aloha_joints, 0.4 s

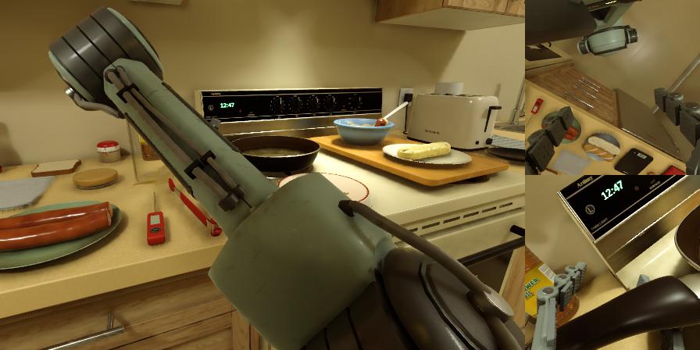R joints 120 15 129 82 26 -31 62, 590 -806 59, 47 -88 -9, -65 -28 -70, 80. L joints 165 11 -111 68 -19 115 -120, 329 8 360, 0 0 -100, 0 100 0, 116. Torso joints 265. Camera 104 -86 252, 36 -87 -33, -93 -38 0
[2.888, 0.192, -1.937, 1.192, -0.338, 2.011, -2.097, 1.00, 2.094, 0.267, 2.250, 1.431, 0.449, -0.548, 1.077, 0.69, 0.265]

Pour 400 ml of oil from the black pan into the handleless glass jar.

[2.888, 0.192, -1.937, 1.192, -0.338, 2.011, -2.097, 1.00, 2.096, 0.267, 2.249, 1.432, 0.448, -0.548, 1.077, 0.34, 0.265]
